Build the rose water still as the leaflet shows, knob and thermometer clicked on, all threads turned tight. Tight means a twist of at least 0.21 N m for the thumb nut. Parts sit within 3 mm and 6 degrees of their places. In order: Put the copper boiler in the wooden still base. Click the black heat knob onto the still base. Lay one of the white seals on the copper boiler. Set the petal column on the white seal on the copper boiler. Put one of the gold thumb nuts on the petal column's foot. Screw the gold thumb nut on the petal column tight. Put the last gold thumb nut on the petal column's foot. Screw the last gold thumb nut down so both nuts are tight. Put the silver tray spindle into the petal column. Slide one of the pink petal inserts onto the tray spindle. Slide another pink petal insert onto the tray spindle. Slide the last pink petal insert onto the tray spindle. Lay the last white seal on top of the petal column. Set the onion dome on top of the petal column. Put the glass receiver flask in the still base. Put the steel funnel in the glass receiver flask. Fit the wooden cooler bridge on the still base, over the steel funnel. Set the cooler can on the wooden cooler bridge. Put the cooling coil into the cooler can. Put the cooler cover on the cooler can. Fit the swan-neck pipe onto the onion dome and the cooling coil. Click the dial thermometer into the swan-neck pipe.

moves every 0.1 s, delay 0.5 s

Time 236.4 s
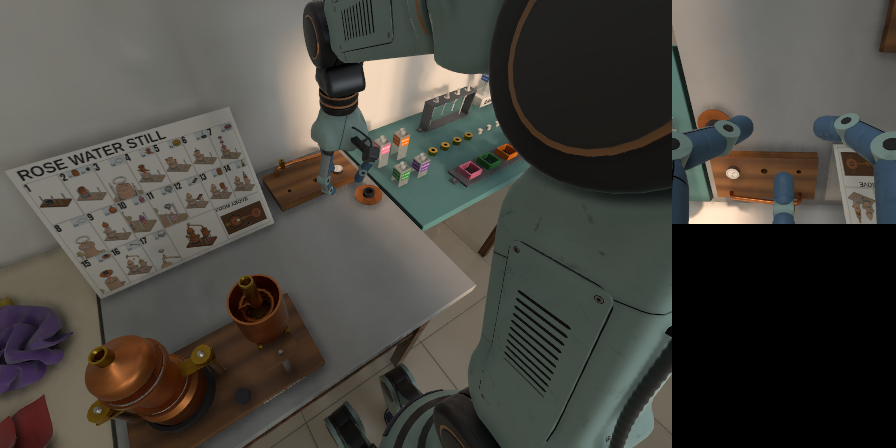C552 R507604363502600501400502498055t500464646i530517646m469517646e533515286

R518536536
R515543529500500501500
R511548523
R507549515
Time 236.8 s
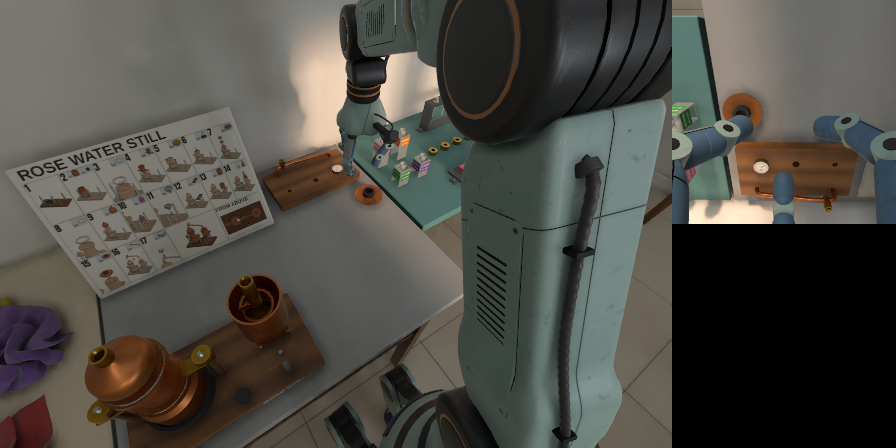C552 R516610380501600500400501498055t500464646i530517646m469517646e533521299

R504547509
R502535504
R501523502
R500511500
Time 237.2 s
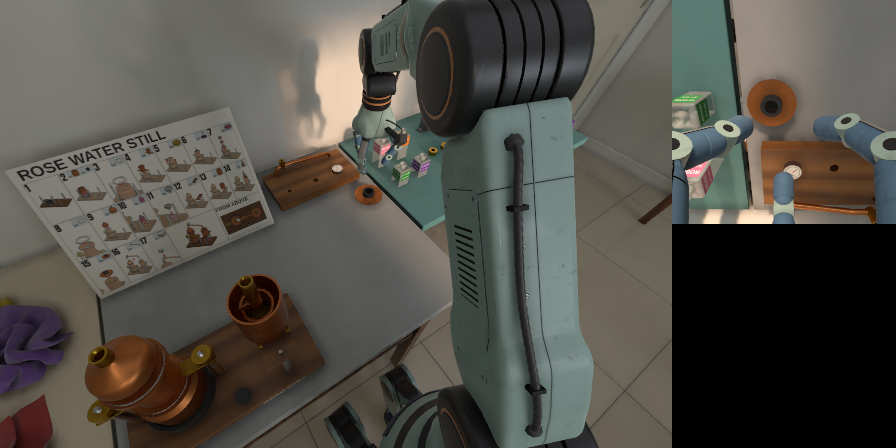C552 R524625396500600500400500498055t500464646i530517646m469517646e534532315

hold
hold
hold
R499508500t500505500i497498500m504498500
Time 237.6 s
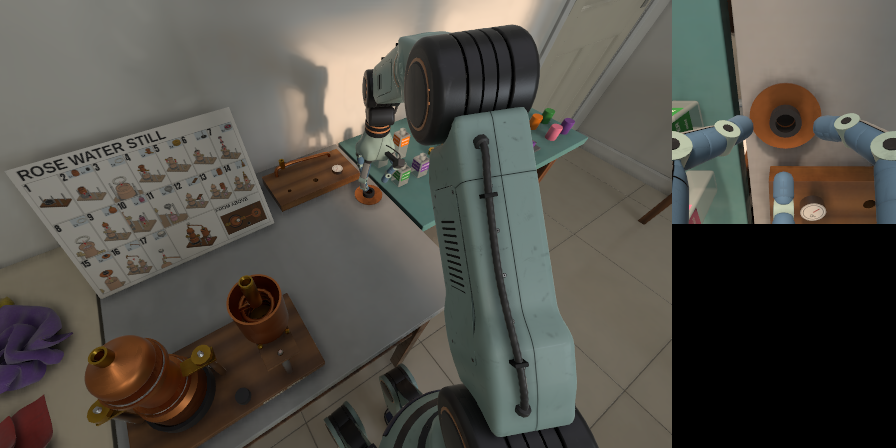C552 R527645400500600500400500498055t500464646i530517646m469517646e534541324

R498516500
R498518500t500505500i497498500m504498500
R499515499t500505500i497498500m504498500
R500509500t500504500i497498500m504498500
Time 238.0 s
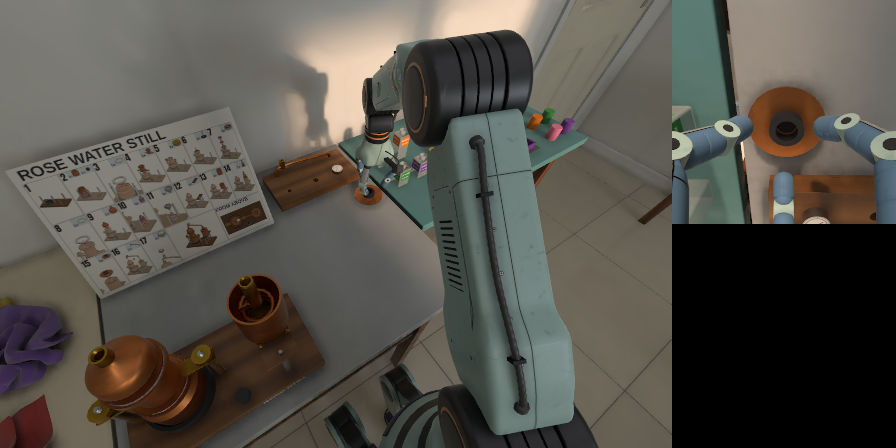C552 R527647400500600500400500498055t500464646i530517646m469517646e534542324

Rt500505500i497498500m504498500
Rt500505500i497499500m504498500
Rt500504500i497499500m504498500
Rt500504500i497499500m504498500
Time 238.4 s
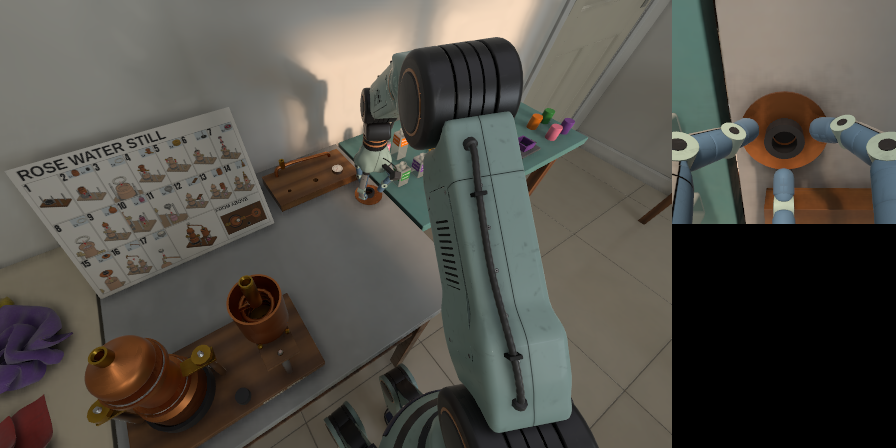C552 R526654400500600500400500498045t500470646i527515646m473515646e533544326

Rt500505500i497498500m504498500
Ri497498500m504498500
Rt500501500i499500500m501499500
Rt500506497i492495497m509494496
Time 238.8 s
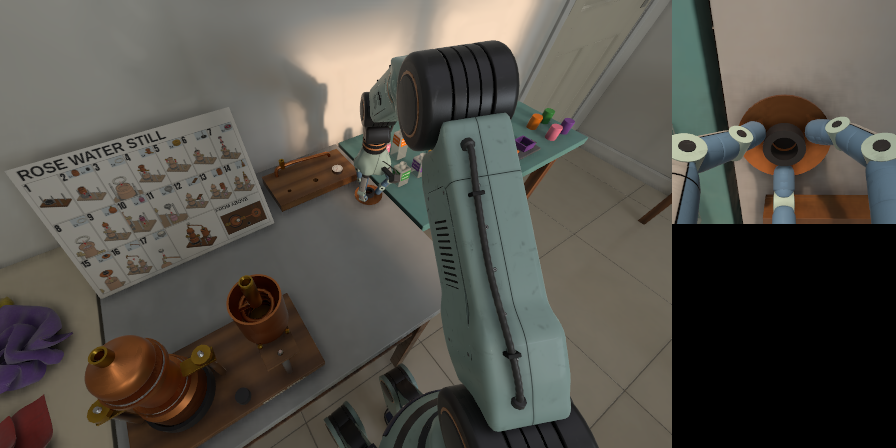C552 R526654400500600500400500498036t500476646i524514646m477513646e533545327

Rt500512494i484491492m516490491
R500499500t500516492i480488489m520488488
R500494499
R500486499i481489490m519490490
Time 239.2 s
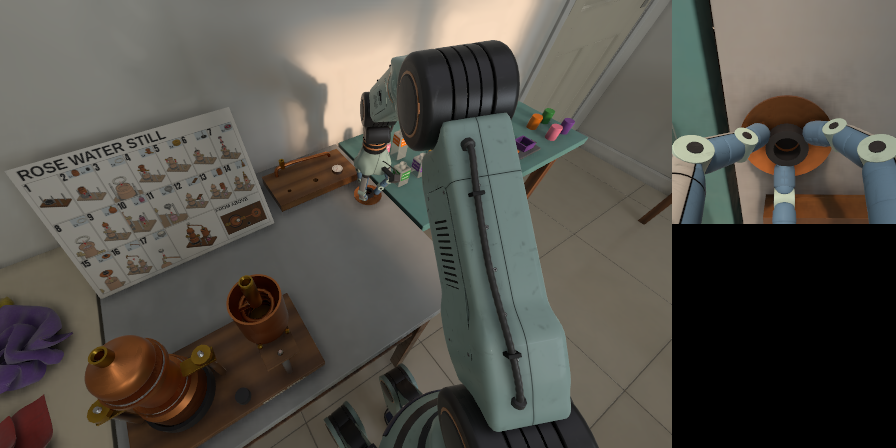C552 R526654400500600500400500498031t500479647i522513647m480512647e533545327

R499475498m519491490
R497465496
R495457489
R492453483
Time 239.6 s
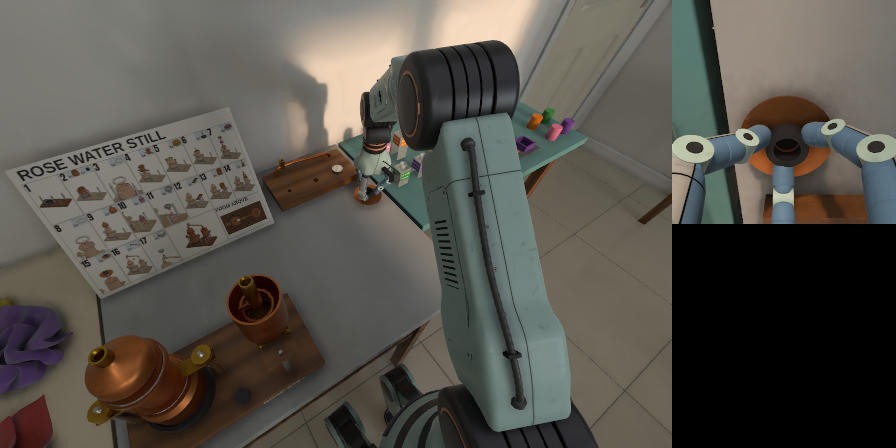C552 R526654400500600500400500498028t500480646i521512646m481510646e533545327

R488455477
R484458470
R482464464
R480470461
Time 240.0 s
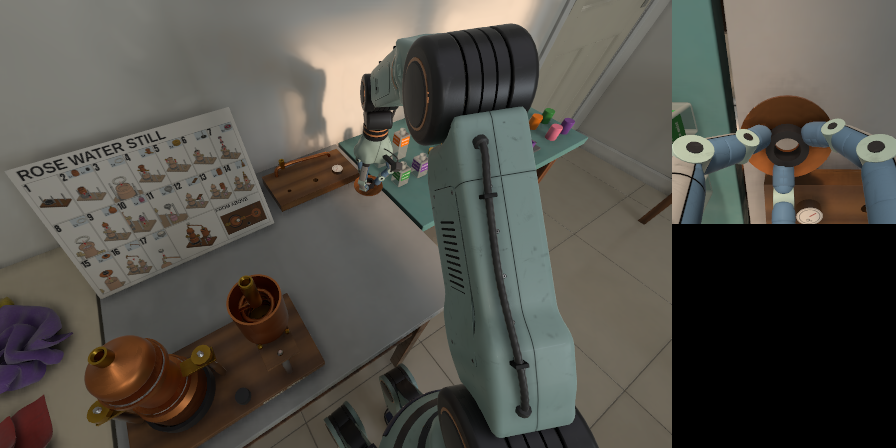C552 R525642399500600500400500498027t500480646i521512646m481510646e534540322

R478474458
R477477456
R477479456
R477480456
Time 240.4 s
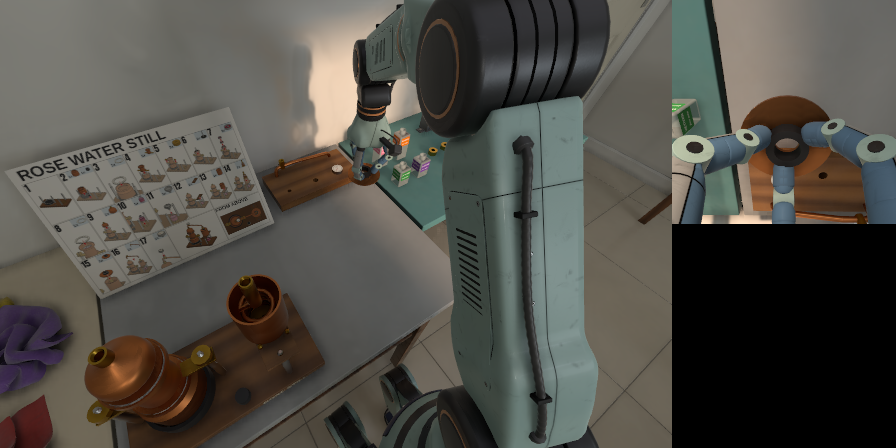C552 R520623388500600501400500498027t500480646i521512646m481510646e533528310

R477480456
R477480457t500514494i480490490m520492490
R478479457
R478479456
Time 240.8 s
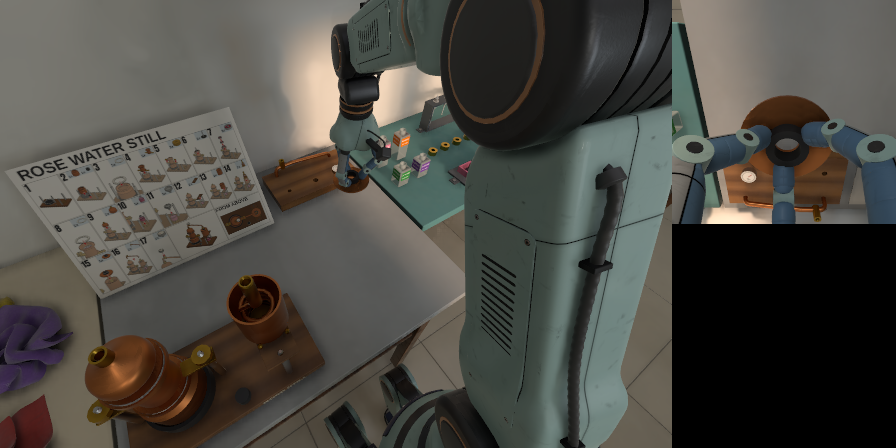C552 R509611367501600501400501498027t500480646i521512646m481510646e533516289

R477479455
R476479456499500501500
R476479456
R477479456
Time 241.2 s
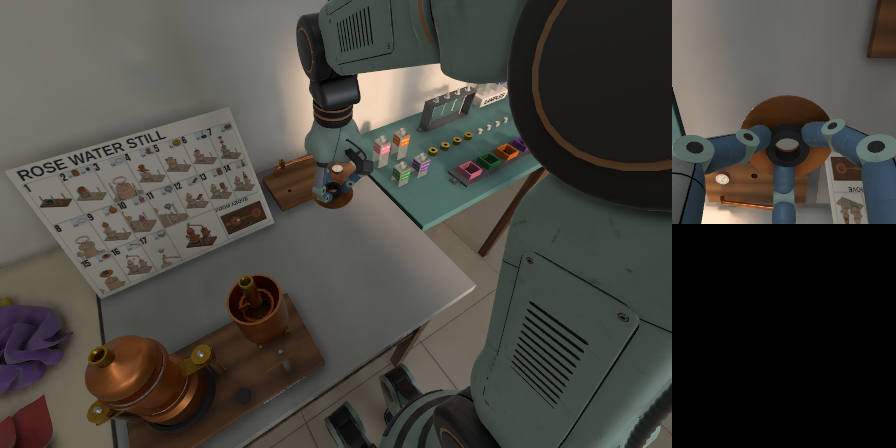C552 R500603351501600501400501498027t500480646i521512646m482511646e535512277

R477479455
R477479457
R476480457
R477482458
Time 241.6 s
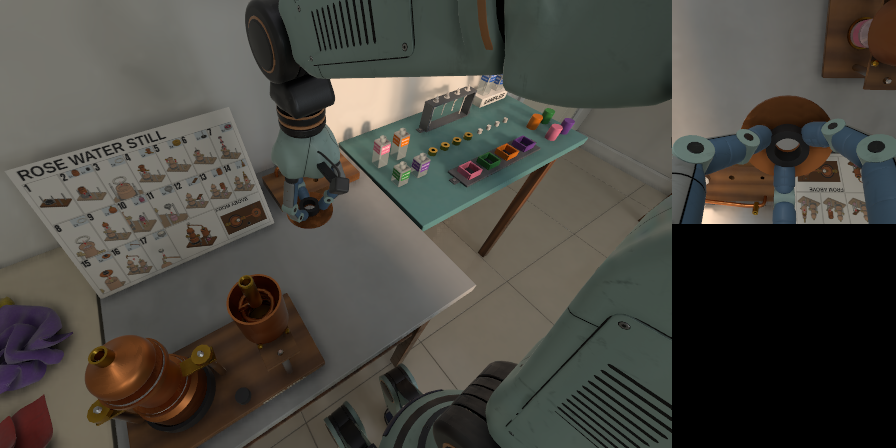C552 R490594332500600501400500498027t500481646i521512646m482511646e541509266

R480490462
R483500469
R489510481
R494515491
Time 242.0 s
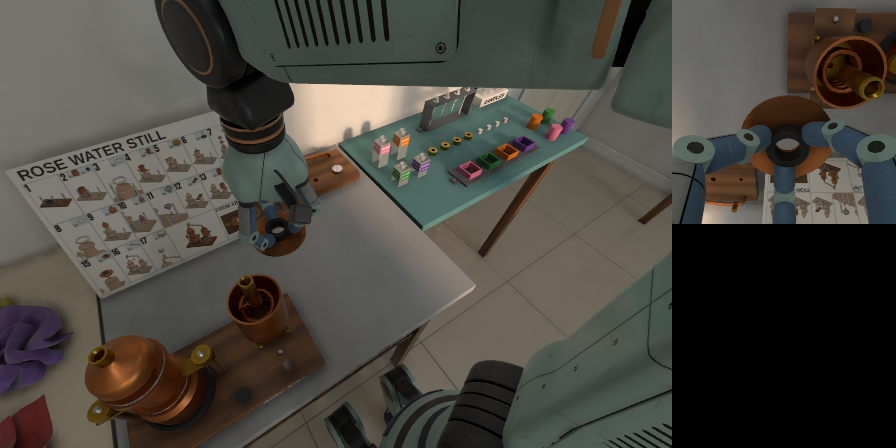C552 R480585313500600501400500498027t500481646i521512646m482511646e549508261

R498510498
hold
R500500500499500500500
hold
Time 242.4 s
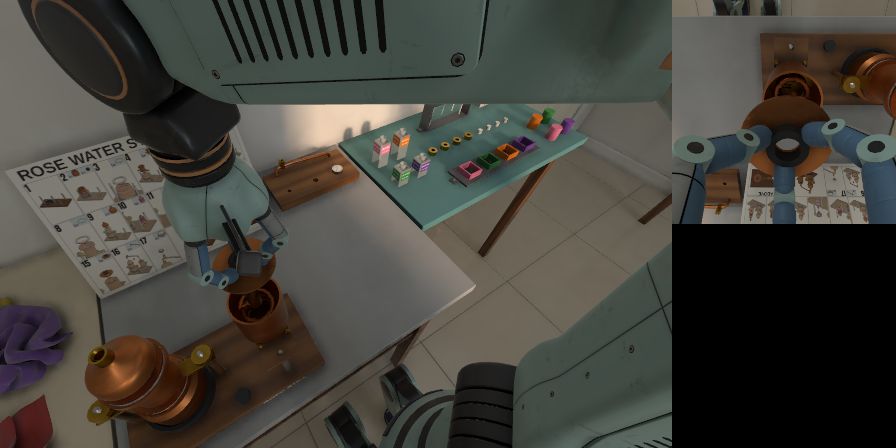C552 R472583297501600501400501498027t500481646i521512646m482511646e552509263

hold
hold
R501501501
R501504501
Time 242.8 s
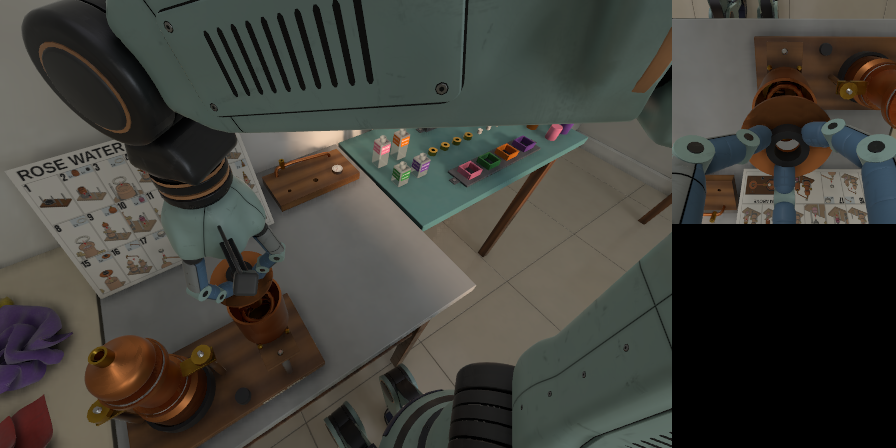C552 R472586297500600500400500498027t500481646i521512646m482511646e551509263

R501505500
R500505500i479490489m520492490
R500505500
R500506500
R500506500
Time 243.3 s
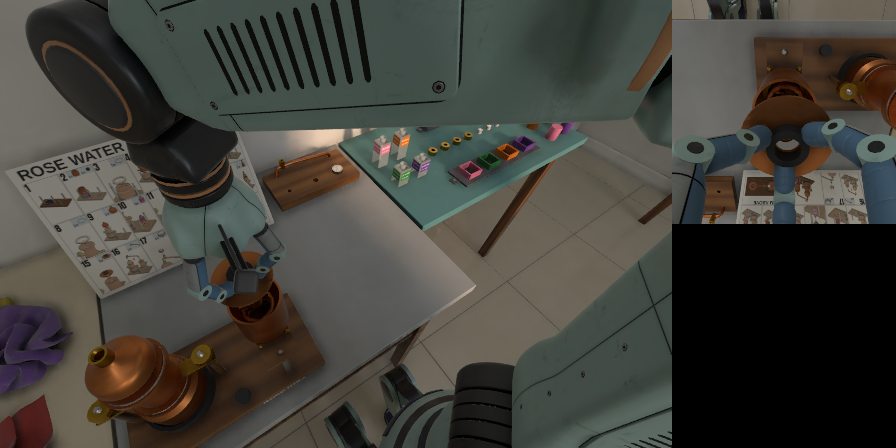C552 R472586297500600500400500498027t500481646i521512646m482511646e551509263

R500505500
R500505500
R500505500
R500506500
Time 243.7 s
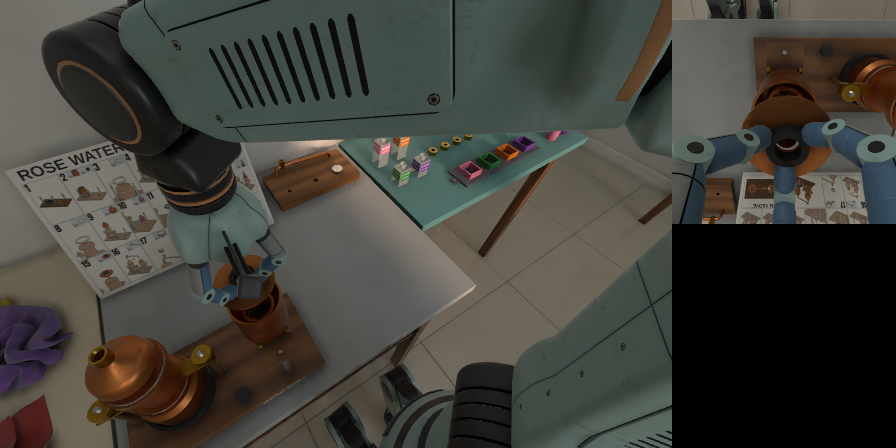C552 R472589297500600500400500498027t500481646i521512646m482511646e551509264

R500506500
R500506500
R500505500
R500505500
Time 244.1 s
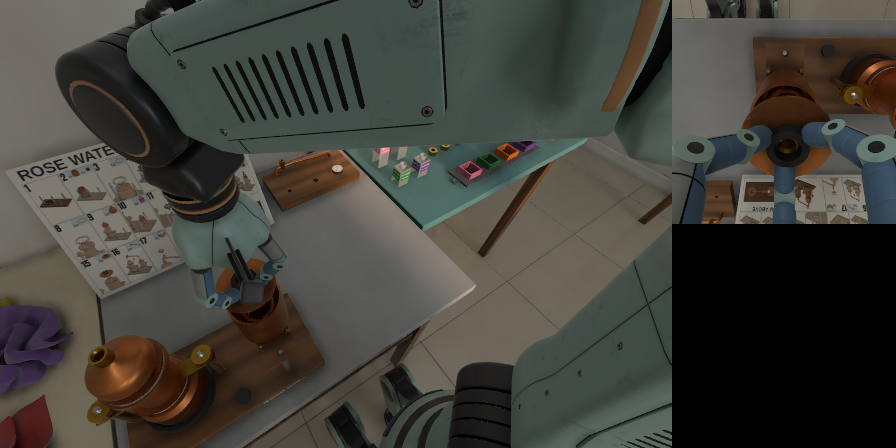C552 R472591297500600500400500498027t500481646i521512646m482511646e550509264

R500505500
R500505500
R500505500
R500506500
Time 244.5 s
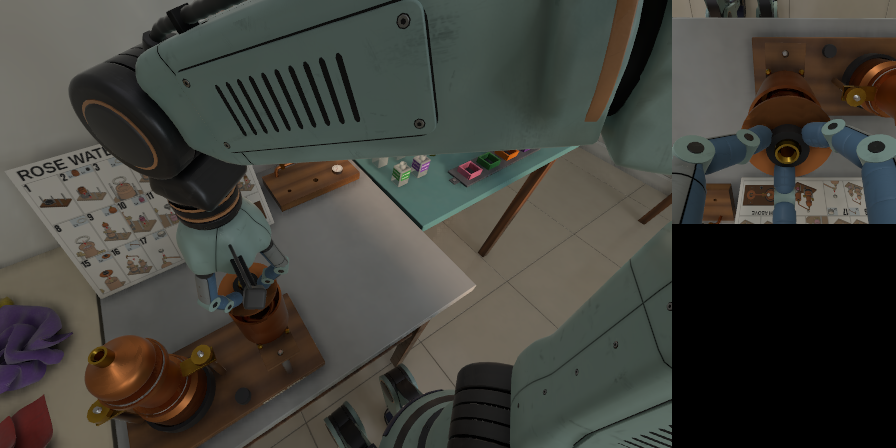C552 R472594297500600500400500498027t500481646i521512646m482511646e550509264

R500506500
R500505500
R500505500
R500506500
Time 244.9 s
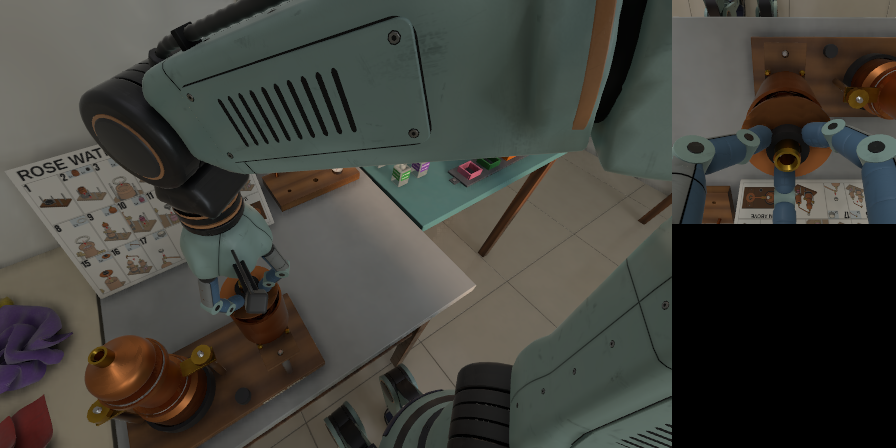C552 R472596297500600500400500498027t500481646i521512646m482511646e549509264

R500506500t501513494i479491489m520493490
R500505500
R500505500
R500505500
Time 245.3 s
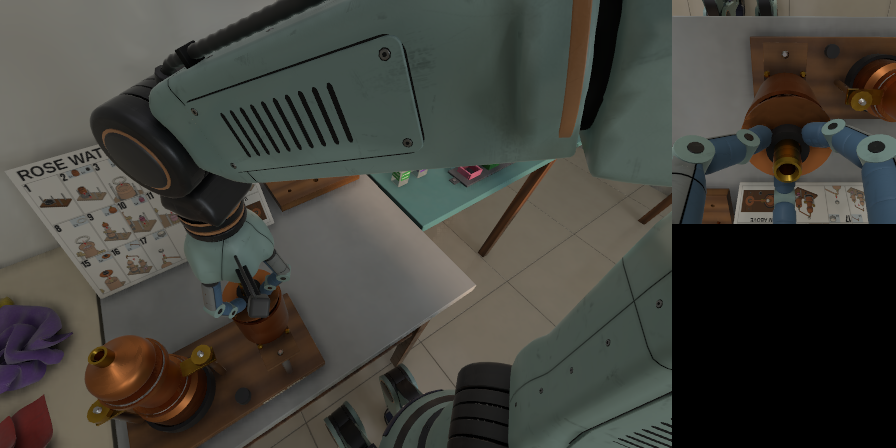C552 R472598297500600500400500498027t500481646i521512646m482511646e548509264

hold
hold
R499501500500501500500t500509496i484493492m516494493
R499500500500502500500t500503499i494497498m505498498
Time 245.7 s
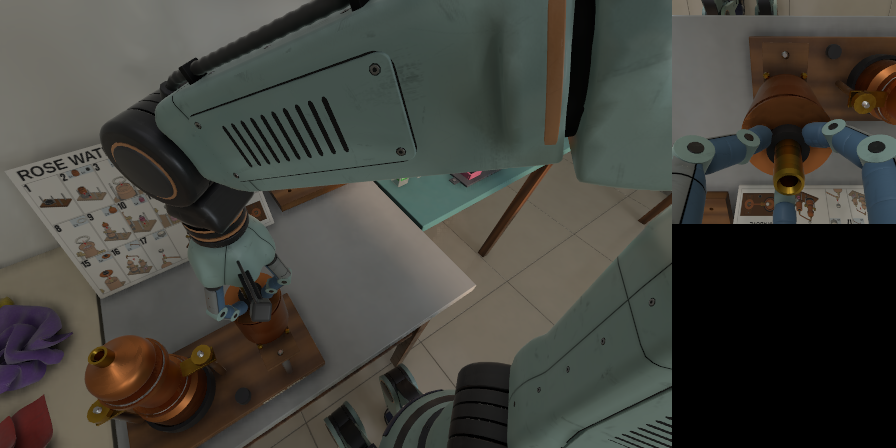C552 R472601297500600500400500498028t500481646i521513646m482512646e548509265

Rt500499500i501500500m499500500
R500499500t500497500i502502500m497501500
R500493500500499500500t500495500i504503500m496502500
R500486500500498500500t500492500i505503500m495503500
R500478500i504502500
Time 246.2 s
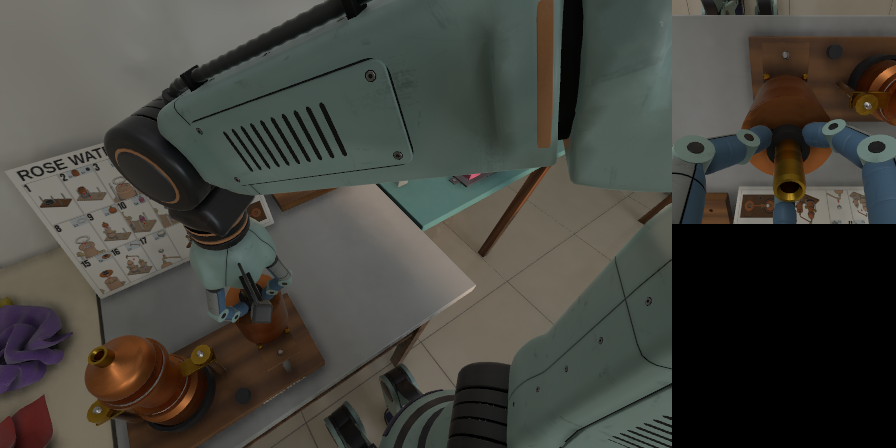C552 R472602297500600500400500499028t500481646i521513646m482512646e547509265

R500475500i500499500
R500477500m499500500
R501484500
R500492500i499500501
